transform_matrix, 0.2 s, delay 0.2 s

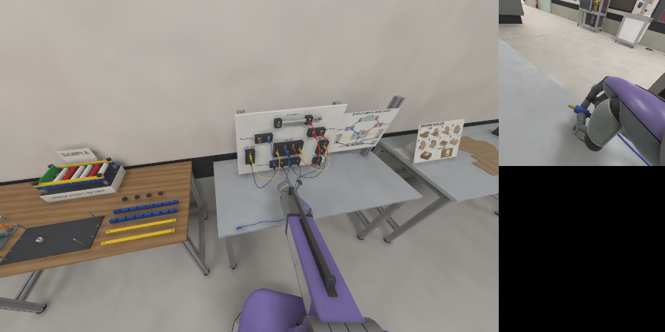R 629 -33 31, 32 -32 -89, -71 -70 0, 0, tips 18 36 103, 19 59 104, 7 32 72, -8 28 66, -17 31 57. Base. Camera 37 189 920, 70 15 -70, 21 -98 0
matrix: 0.624 -0.711 0.324 0.629 -0.634 -0.703 -0.322 -0.033 0.457 -0.005 -0.890 0.031; gripper: 0.000; thumb: 0.018 0.036 0.103; index: 0.019 0.059 0.104; middle: 0.007 0.032 0.072; ring: -0.008 0.028 0.066; little: -0.017 0.031 0.057
base: 0.000 0.000 0.000

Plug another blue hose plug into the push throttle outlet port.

matrix: 0.722 -0.577 0.383 0.626 -0.521 -0.817 -0.249 0.045 0.456 -0.020 -0.890 0.097; thumb: 0.018 0.043 0.099; index: 0.021 0.049 0.098; middle: 0.007 0.032 0.070; ring: -0.008 0.029 0.063; little: -0.016 0.031 0.057
